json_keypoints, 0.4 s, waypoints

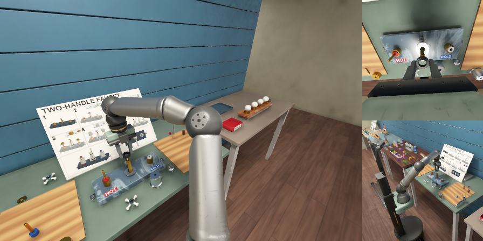R 540 -14 153, -8 0 -100, 2 -100 0, 34. Base. Camera 4 94 594, 68 -54 -49, -62 -79 0
{"arm": {"points": [550.4, -13.1, 273.0, 539.9, 13.6, 153.4, 540.9, -40.6, 153.5]}, "base": [0.0, 0.0, 0.000]}

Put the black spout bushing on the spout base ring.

{"arm": {"points": [550.1, -13.1, 243.3, 540.0, 12.0, 123.7, 540.6, -38.9, 123.8]}}
